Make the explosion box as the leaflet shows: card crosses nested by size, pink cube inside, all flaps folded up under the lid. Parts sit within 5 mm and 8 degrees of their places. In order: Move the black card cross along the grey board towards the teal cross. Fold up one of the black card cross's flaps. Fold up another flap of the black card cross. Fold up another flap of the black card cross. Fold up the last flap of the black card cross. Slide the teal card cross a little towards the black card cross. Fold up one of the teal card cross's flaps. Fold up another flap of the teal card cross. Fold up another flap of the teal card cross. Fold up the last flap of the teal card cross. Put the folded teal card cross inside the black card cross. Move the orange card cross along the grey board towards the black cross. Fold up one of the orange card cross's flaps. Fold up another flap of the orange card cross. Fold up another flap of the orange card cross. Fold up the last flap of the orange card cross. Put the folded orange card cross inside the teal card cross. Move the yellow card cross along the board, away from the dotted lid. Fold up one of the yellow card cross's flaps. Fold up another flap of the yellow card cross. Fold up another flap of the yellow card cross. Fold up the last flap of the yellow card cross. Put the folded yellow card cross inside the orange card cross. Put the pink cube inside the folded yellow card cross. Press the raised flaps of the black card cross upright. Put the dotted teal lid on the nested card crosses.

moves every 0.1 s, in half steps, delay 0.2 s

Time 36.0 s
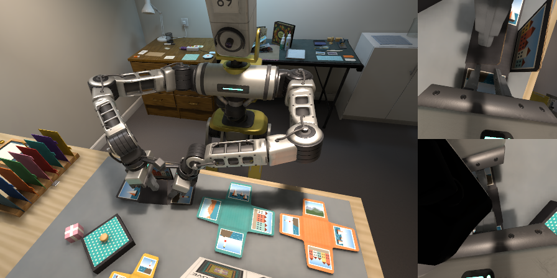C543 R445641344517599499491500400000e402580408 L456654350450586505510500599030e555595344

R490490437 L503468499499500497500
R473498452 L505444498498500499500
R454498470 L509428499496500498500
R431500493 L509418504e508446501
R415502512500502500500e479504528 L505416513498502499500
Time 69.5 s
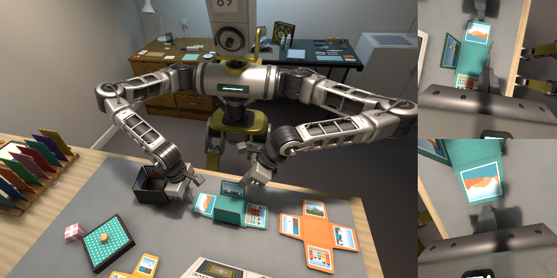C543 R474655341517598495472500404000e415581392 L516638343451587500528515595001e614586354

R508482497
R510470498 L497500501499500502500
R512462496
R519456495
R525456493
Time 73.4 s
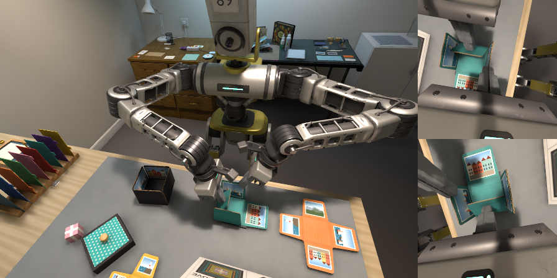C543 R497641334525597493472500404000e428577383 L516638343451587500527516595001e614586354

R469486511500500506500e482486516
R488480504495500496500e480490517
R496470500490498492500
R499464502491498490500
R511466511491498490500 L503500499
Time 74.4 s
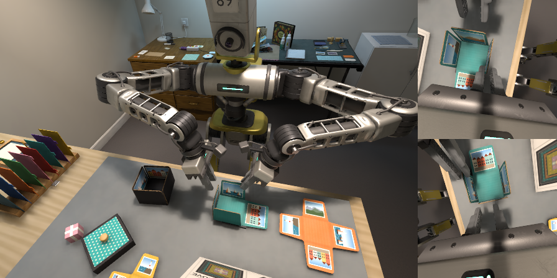C543 R497630342531594483474492404026e420571390 L520637342455589500528514595014e616585355

R529524519491500490500 L551524452504498484500
R513532505491498490500 L550540443503498484500
R501532498491498490500 L549548440503498484500
R499526497490498492482 L546548443502498486486e493504495
R501514498 L536548456502500486500e483504489
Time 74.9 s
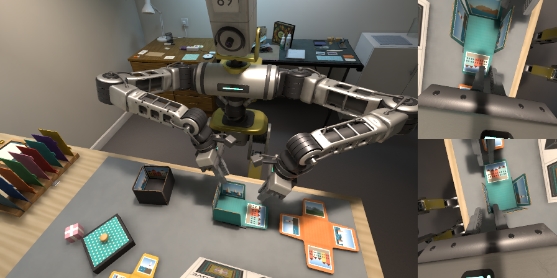C543 R504635346539589477474487404026e419574391 L532642330467594502527507596014e617587356

R500504500499500497486 L521544472503498484500
R498500499 L510540487503498484500
L502528496500498485500
L490516504
L478504506
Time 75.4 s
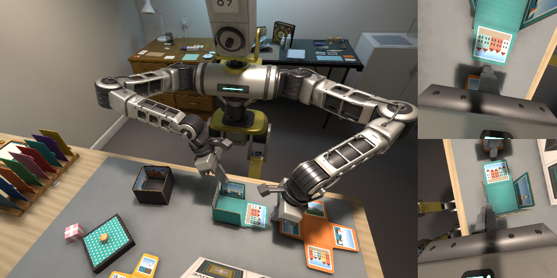C543 R504638346542587474474485405001e417576391 L539654322482598505527500596000e612588353

L483492504500500500500
L493480501
L492470503
L488462504
L482458506
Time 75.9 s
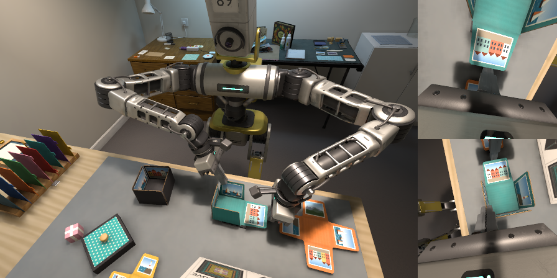C543 R504638346541588474473485405001e417576391 L536652323484599504526500596000e610587351

L475456507
L466458509
L455462514e468474489
L445472516
L440484518
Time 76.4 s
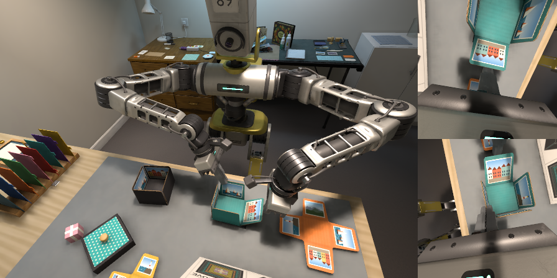C543 R504638346541587474473485405001e417576391 L530642324483599504527500596000e605582349

L441504516502500510500
L444522515505500519500
L452532512508500523500
L458534513508500523500
L466536509505500524500
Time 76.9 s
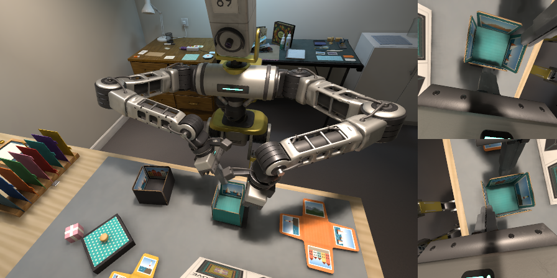C543 R504638346542587474474485405001e417576391 L514643329473596508527500596000e597585346

R501500498503500499500 L475536507506500522500
R499500493512500496500 L485530505
R496500488522500494500e500508496 L490520502502500505500e498506499
R496500490518500494500 L495510502
R500500496
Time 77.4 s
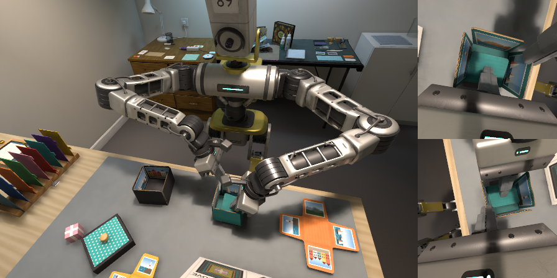C543 R503638345544588482473494404001e418577390 L507651330459591512527500596000e598592346

hold
L500502500
hold
hold
hold
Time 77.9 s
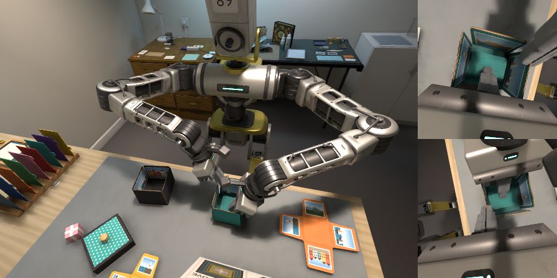C543 R503638344544588484473497404001e418578390 L507651331459591512527500596000e598592346

hold
hold
R500500500500500500513
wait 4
R500498500
R500492500 L500500500
R500476500 L504494500
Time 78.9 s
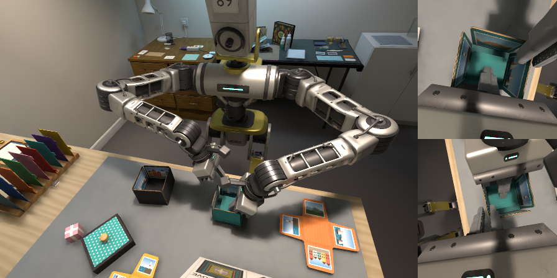C543 R503637344544588485473497404014e418578390 L507651331459591512527500596000e598592346

R502466496500500500540 L507488499
R508476471504500502540 L505490498498500499500
R515494443505500504540
R516502435507500505540 L501500498
R514502447507500505540
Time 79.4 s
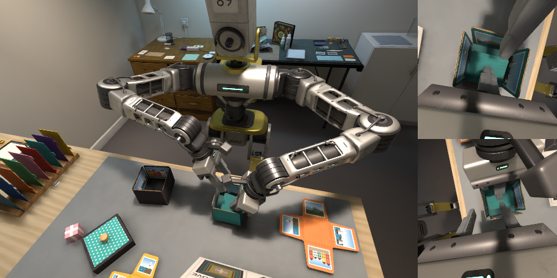C543 R505632338543589486473498404065e422577387 L508649330460591511527500596000e599591346

R506500470503500503517
R503500488
hold
R500500500
R500502500
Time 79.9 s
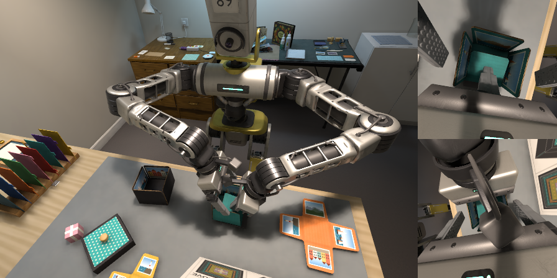C543 R507632331541591489473500404110e429578382 L508649330460591511527500596000e599591346

R500512500
R500524500500500500480e501504498
R500520500
R499510502
hold
hold
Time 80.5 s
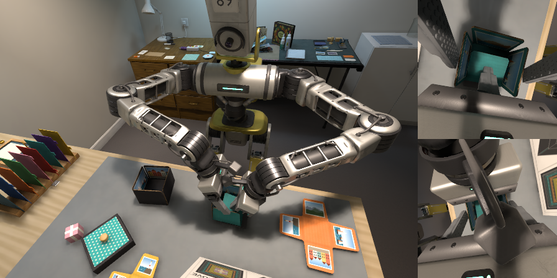C543 R507636331541591489473500404090e429579382 L508649330460591511527500596000e599591346

R501500498500500500485
hold
R500500500
hold
hold
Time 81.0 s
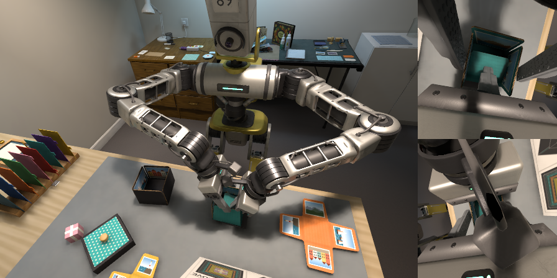C543 R507636331541591489473500404075e429579382 L508649330460591511527500596000e599591346

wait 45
R500500500500500500491
hold
hold
hold
L500498500
L508482497
L518460494
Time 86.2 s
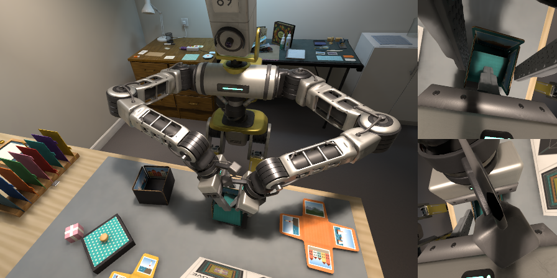C543 R507636331541591489473500404067e429579382 L508649330460591511527500596000e599591346

L527440492
L534428492
L539426490500500496500
R500500500500500500497 L547436487499500491500
L563466479498500490500e530482517
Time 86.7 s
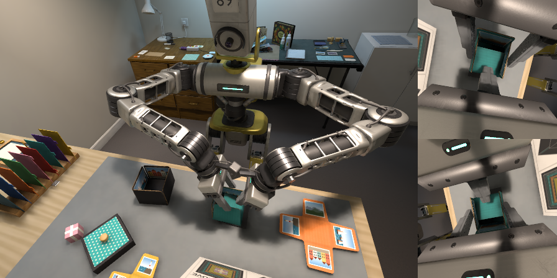C543 R507636331541591489473500404067e429579382 L515636329460591511527500596000e605585349

L583498472498500490540e544490525
L593518470498500490540
R500498500 L593522470498500490540
R498492499500502500500 L590526471498500490540
R497482501500506500500 L592526471498500490536
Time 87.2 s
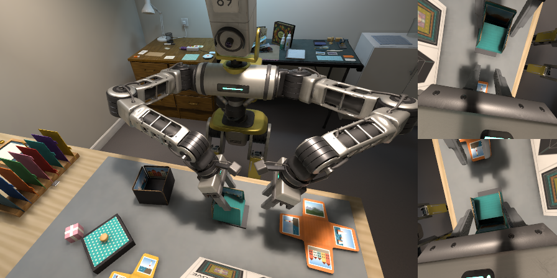C543 R507636331541591489473500404067e429579382 L537632322469595509527500596055e616584355

R492470503500518500500 L593524470498500490500
R482462506500530500500 L593524470498500490500
R472456510500536500500 L592526471498500490500e527500524
R462452512500538500500 L590526471496500490500e525500523
R452444517502538501500 L591522469496500490500
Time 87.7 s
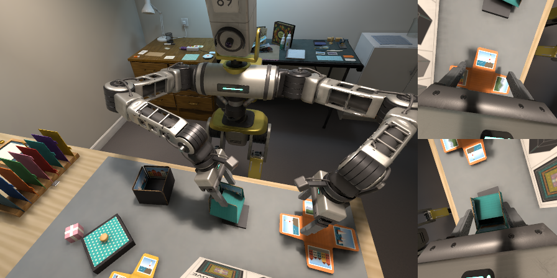C543 R503628332538591481455500411067e425572386 L562639314477597507527500596091e625587363

R445440518502536501500e466454549 L590524471498500488500
R435448520500536500500e462460555 L577524476498500488500
R425462525500536500500e457474560 L562522481496500490500
R417480528500536500500e454488563 L540520487496500490500
R414494529502536501500e454496563 L524520490498500490500
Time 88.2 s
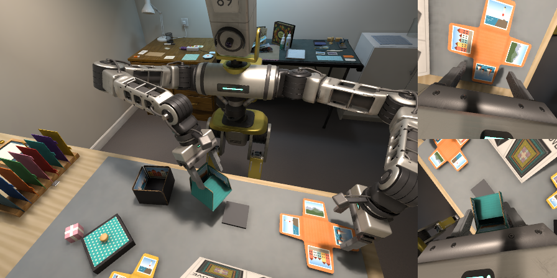C543 R487614337529590469427500432067e415562400 L584645307486599504527500596091e629588367

R414500529502538501500e457502562 L510514496
R414500529502538501500e460504564
R414500529500536500500e462510564
R414500529500536500500e467514562
R420502525500538500500e475514555
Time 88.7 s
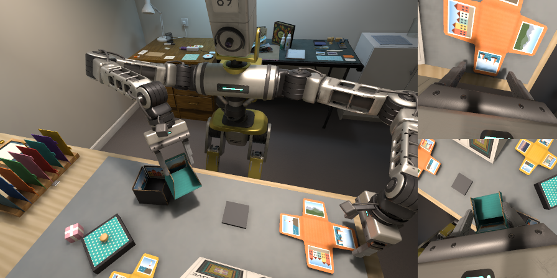C543 R466613344518591462409500458066e403563417 L587648306490599503527500596091e629589367

R430500523502538501500
R442500519502536501500
R453500515500536500500
R465500511500538500500
R475500509502534501500
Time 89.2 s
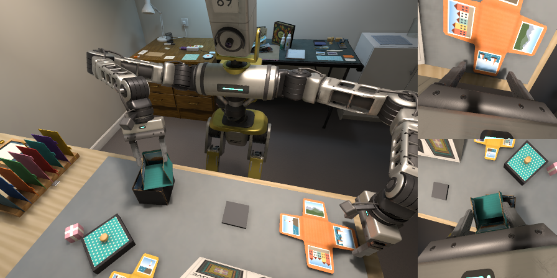C543 R447614350504591458400501491066e398566429 L587648306490599503527500596091e629589367

R485500505501520503500 L500500500
R495500502499508502500
hold
hold
R499510497500496500500 L500512500
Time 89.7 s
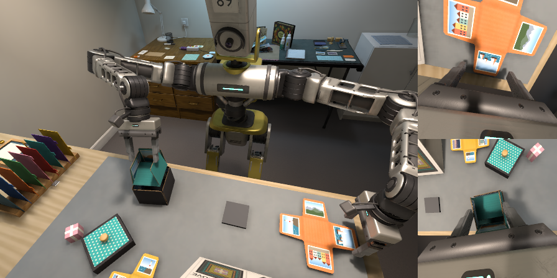C543 R442614352495591458401500511066e398566429 L587648306490599503527500596091e629589367

R499522497 L500524500
R499530497 L500530500
R500532500500498500500e499504497 L500528500
R500538500 L500522500
R500542500 L501514498500500500479
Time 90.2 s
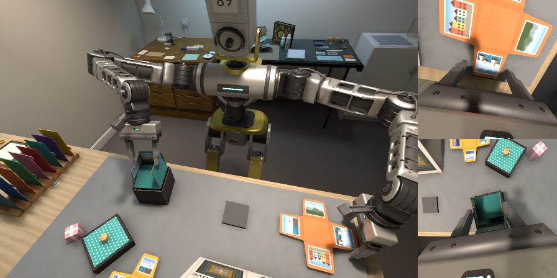C543 R442619351496591458400500509066e397568429 L587654306490599503527500596091e629590366

R500550500 L501508498
R500554500 L500502500500500500486
R500550500
R500542500
R499532502 L500500500
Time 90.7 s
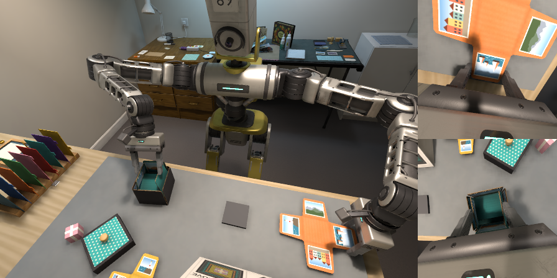C543 R442631351496591458400500509066e396572427 L587656306490599503527500596066e628591366

R500522500 L500500500500500500493
R500512500
R500506500500500500511 L500500500500500500504
hold
hold
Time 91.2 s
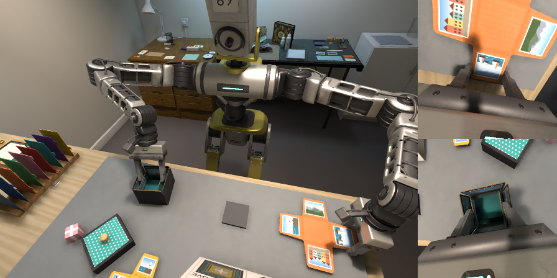C543 R442638351496591458400500509066e396574426 L587656306490599503527500596065e628591366

hold
hold
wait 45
R500500500500500500510
hold
hold
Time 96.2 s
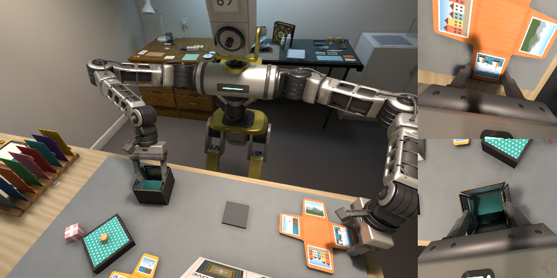C543 R442638351496591458400500509088e396574426 L587656306490599503527500596065e628591366

hold
hold
hold
R500500500500500500516
hold
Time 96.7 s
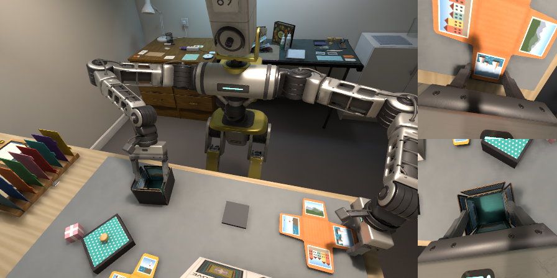C543 R442638351496591458400500509087e396574426 L587656306490599503527500596065e628591366

hold
hold
hold
hold
hold
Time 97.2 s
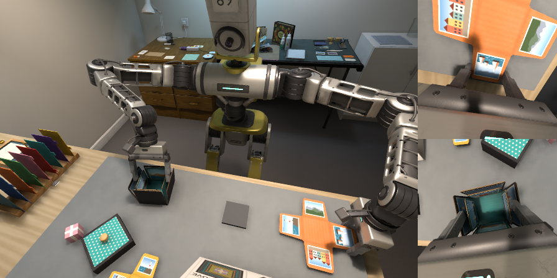C543 R442638351496591458400500509103e396574426 L587656306490599503527500596065e628591366

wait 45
L497490501
L492480503
L478476506
L462480508
L444488514
L429494518
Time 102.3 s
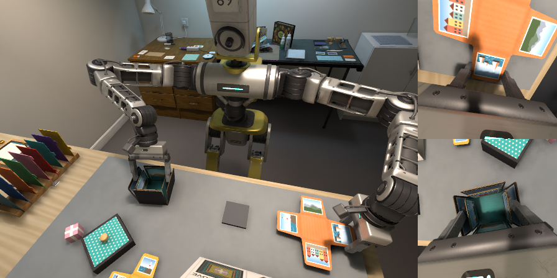C543 R442638351496591458400500509103e396574426 L581651307490599503527500596065e628590365

L420498521
L413500522e467490471
Re502494501 L410502523
L408500522
L408500522
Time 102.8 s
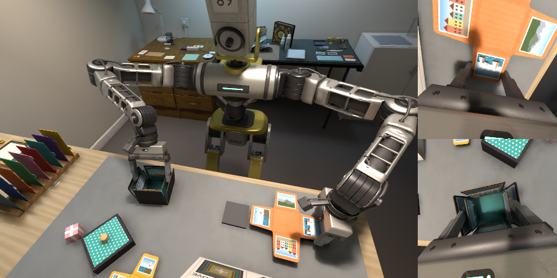C543 R442638351496591458400500509103e396574426 L559651313490599503527500596065e620588358

L409500525
L412500524
L415500523
L425502518e447494476
L437506515
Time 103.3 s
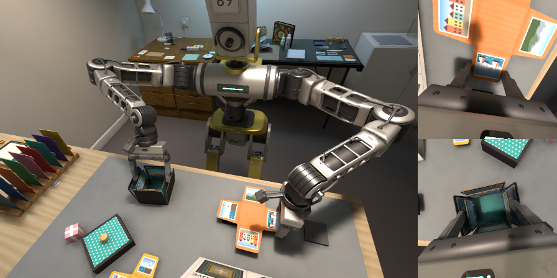C543 R442638351496591458400500509103e396573426 L537651318490599503527499596065e606588349

L454514511499500502500
L471522507
L485522505
L495516502
L500508500
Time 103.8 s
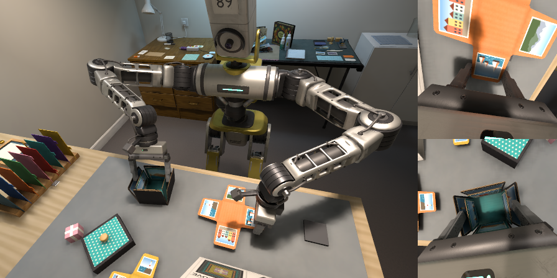C543 R442638351496591458400500509103e396574427 L526655321490599503527500596065e598589346

L502502501500500500516
hold
L500500500
hold
hold
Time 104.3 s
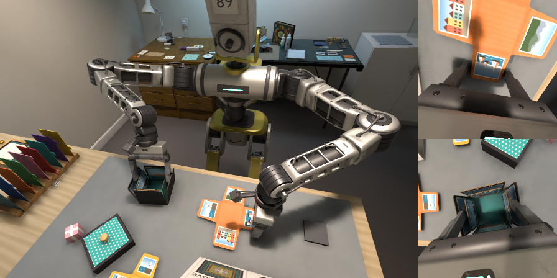C543 R442638351496591458400500509103e396574427 L526656321490599503527500596081e598590346

hold
R503480499504486502500 L496484500505500515500
R509460499506470502500 L488468504509500530500
R532456502507462505500e507474494 L477466508511500535500
R558466502507462505460e516466472 L462474512511500535460
R584482503507464505460 L461486510511500537460
R598494504507464503460 L471496507509500534460
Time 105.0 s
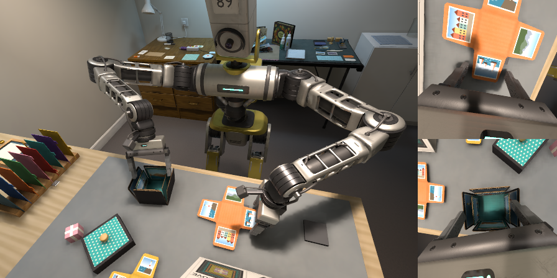C543 R447630351503592461401498487103e398569425 L522650322470595509527499596081e604592348

R602500504507464503460 L486498503506500522481
R602500504505464504460e546474432
R602500504505464504473e552474433
R602498504506462502500e556480433
R602500504507462503500e561486432
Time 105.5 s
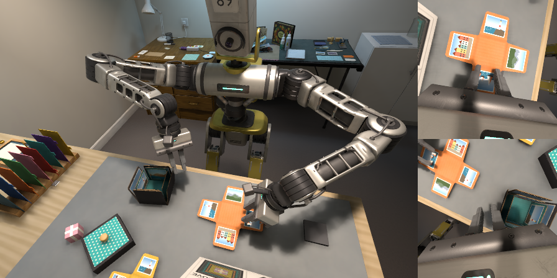C543 R473629353510594469411495455004e410562407 L517649323452586514527500596029e607596350

R601504503507464503500e566492435
R596522503506464502500e566504436
R589540505506464502500e565516438
R578558505506464502500
R570568503505464504500
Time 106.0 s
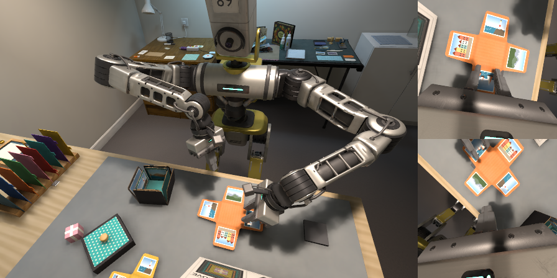C543 R502633354516597481434496425000e428561389 L517648323452587514527500596029e607596350

R558564502505464504500
R548552500506462502500
R534538501506462502500
R523526501505466504500
R511514500503480503500
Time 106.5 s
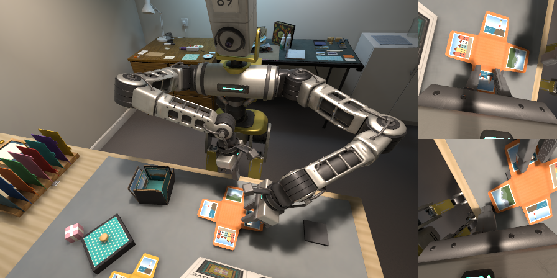C543 R517648355518598492464499407000e441572378 L517648323452587514527500596029e607596350

hold
R500500500
hold
L500502500
R500504500 L499508502
R498510499e503500499 L499514502
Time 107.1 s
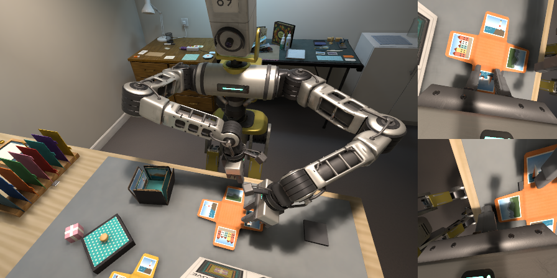C543 R518650355517598495472500404000e443574377 L517649323452587514527500596029e607596350

R499518497e501504498 L500516500
R497520497e503508497 L499514497
R497518497 L498514499
R498512495 L500512500
R498506490 L502508501
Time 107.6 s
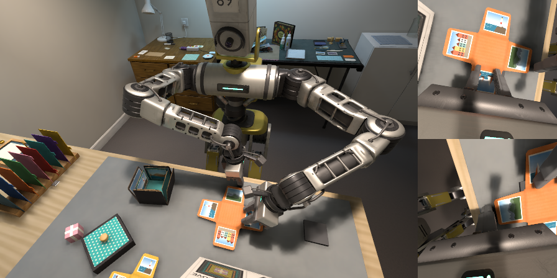C543 R518654355517598495472500404000e443576376 L517652323452587514527500596029e607597350

R494502482
R495494485
R497484492
R498472490 L501508503
R496468488
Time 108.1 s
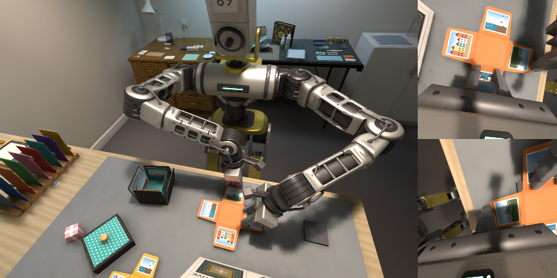C543 R517654353517598496472501404000e443576376 L517652323451586513527500596029e607598350

R496464483
R494460478
R492460468
R488464460e500486504
R486476451e504494500
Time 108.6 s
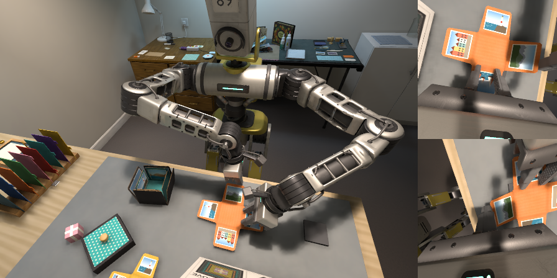C543 R516645349517598496473501404000e442573377 L517652323451586513527500596029e607598350

R483488443e506504496
R483502443500500500500e509512493
R485512448
R487522453
R487526460
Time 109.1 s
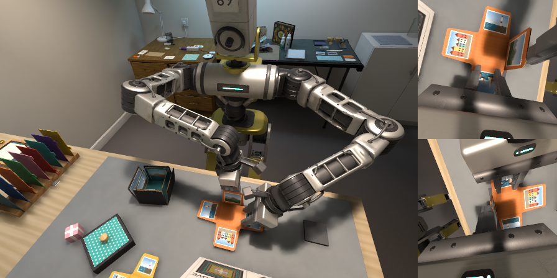C543 R512641336517598496473501404000e444575376 L517652323451586513527500596029e607598350

R488532467
R491534475
R494532482
R498526488
R499514493
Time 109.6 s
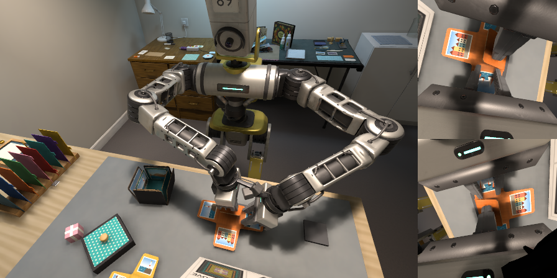C543 R510649327517598496473501404000e446581374 L517652323451586513527500596029e607598350

hold
R500500500
hold
hold
hold
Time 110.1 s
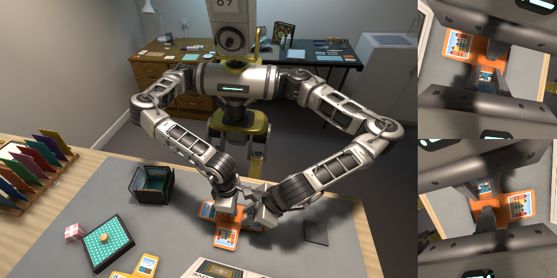C543 R510651326517598495472500404000e446583374 L517652323451586513527500596029e607598350

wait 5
R502484505
R504468512
R507462520e492470508
R507468525
R508474532
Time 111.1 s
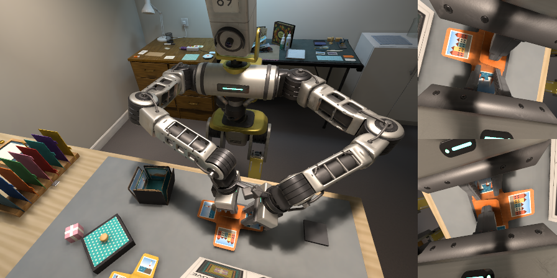C543 R510647328517598495472500404000e445579375 L517652323451586513527500596029e607598350

R512478538
R515484543
R514484545500500500500
R509470530497500501500e495470511
R502454505493500501500
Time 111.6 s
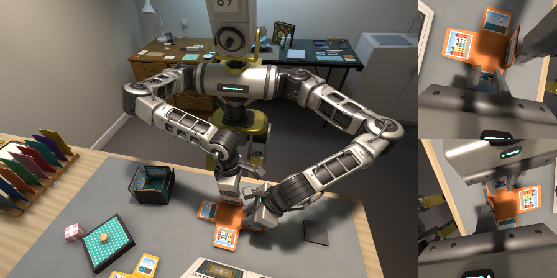C543 R513640339517598495472500404000e442573377 L517652323451586513527500596029e607598350

R491464464490500502500
R478488428490498502500
R473512409492498503500
R474528407492500503500e527526483
R473538409490500504500
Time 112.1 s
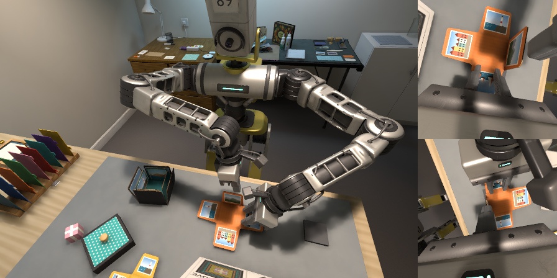C543 R510634328515598488473492404000e444572377 L517652323451586513527500596029e607598350

R473544410488500504500
R474550411490500502500
R475550414490500502500
R480548429488500504500
R485544448488500504500
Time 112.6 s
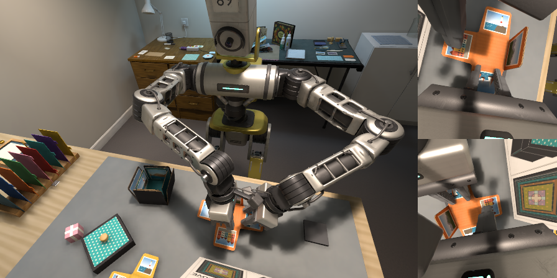C543 R504644306513597481473485405000e453583372 L517652323451586513527500596029e607598350

R491540470490498504500
R498532490490498502500e498506499
R504518506493500501500
R505504515
R503494514
